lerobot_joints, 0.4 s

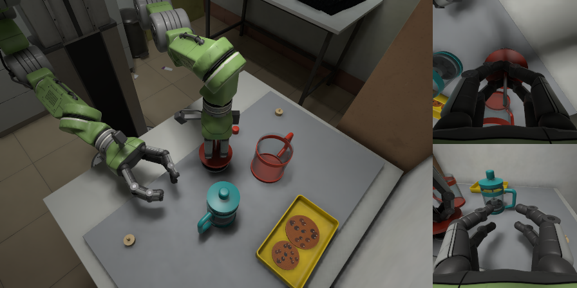R joints 0 -57 78 79 34 -31 71, 578 -150 86, 95 20 -24, 20 -98 0, 36, tips 18 -26 147, 18 26 147, -18 26 147, -18 -26 147. L joints -21 25 61 28 61 -149 38, 583 6 76, 1 -1 -100, -72 69 -1, 0, tips 19 1 144, 18 -7 145, -18 -4 145, -18 5 145. Torso joints 678. Base. Camera 825 -265 600, -39 44 -81, 71 70 4
{"right_j1.pos": 0.3, "right_j2.pos": -57.2, "right_j3.pos": 78.0, "right_j4.pos": 79.3, "right_j5.pos": 34.4, "right_j6.pos": -30.9, "right_j7.pos": 71.1, "right_grip.pos": 29, "right_thumb_x.pos": 18.5, "right_thumb_y.pos": -26.2, "right_thumb_z.pos": 146.7, "right_index_x.pos": 18.4, "right_index_y.pos": 26.2, "right_index_z.pos": 146.7, "right_middle_x.pos": -18.4, "right_middle_y.pos": 25.7, "right_middle_z.pos": 147.2, "right_ring_x.pos": -18.4, "right_ring_y.pos": -25.6, "right_ring_z.pos": 146.8, "left_j1.pos": -20.8, "left_j2.pos": 24.9, "left_j3.pos": 61.1, "left_j4.pos": 28.1, "left_j5.pos": 61.2, "left_j6.pos": -149.2, "left_j7.pos": 38.2, "left_grip.pos": 0, "left_thumb_x.pos": 18.6, "left_thumb_y.pos": 1.4, "left_thumb_z.pos": 144.3, "left_index_x.pos": 18.4, "left_index_y.pos": -7.5, "left_index_z.pos": 144.7, "left_middle_x.pos": -18.4, "left_middle_y.pos": -4.2, "left_middle_z.pos": 145.0, "left_ring_x.pos": -18.4, "left_ring_y.pos": 4.5, "left_ring_z.pos": 144.9, "t1.pos": 677.9, "forward.pos": 0.0, "left.pos": 0.0, "turn_left.pos": 0.0}

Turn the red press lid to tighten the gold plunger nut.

{"right_j1.pos": 0.2, "right_j2.pos": -56.2, "right_j3.pos": 77.1, "right_j4.pos": 79.8, "right_j5.pos": 34.0, "right_j6.pos": -31.5, "right_j7.pos": 71.9, "right_grip.pos": 29, "right_thumb_x.pos": 18.5, "right_thumb_y.pos": -26.3, "right_thumb_z.pos": 146.7, "right_index_x.pos": 18.4, "right_index_y.pos": 26.3, "right_index_z.pos": 146.7, "right_middle_x.pos": -18.4, "right_middle_y.pos": 25.8, "right_middle_z.pos": 147.1, "right_ring_x.pos": -18.4, "right_ring_y.pos": -24.9, "right_ring_z.pos": 146.7, "left_j1.pos": -20.5, "left_j2.pos": 24.9, "left_j3.pos": 60.3, "left_j4.pos": 27.4, "left_j5.pos": 60.1, "left_j6.pos": -147.7, "left_j7.pos": -17.7, "left_grip.pos": 0, "left_thumb_x.pos": 18.5, "left_thumb_y.pos": -27.4, "left_thumb_z.pos": 123.4, "left_index_x.pos": 18.4, "left_index_y.pos": 35.5, "left_index_z.pos": 111.7, "left_middle_x.pos": -18.4, "left_middle_y.pos": 39.7, "left_middle_z.pos": 109.7, "left_ring_x.pos": -18.4, "left_ring_y.pos": -39.5, "left_ring_z.pos": 109.6, "t1.pos": 677.2, "forward.pos": 0.1, "left.pos": 0.0, "turn_left.pos": 0.0}
